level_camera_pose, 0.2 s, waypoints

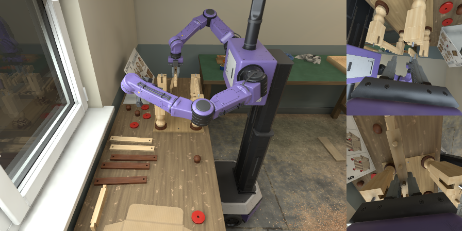R 15 673 1374, 0 100 2, 100 0 -2, 21. L -89 581 1018, 46 53 71, -84 0 54, 40. Base. Camera 897, 0 60 80, 100 0 0
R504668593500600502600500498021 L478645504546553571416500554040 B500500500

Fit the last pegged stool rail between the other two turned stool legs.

R496660579500600500600500498008 L478645504546553571416501554040
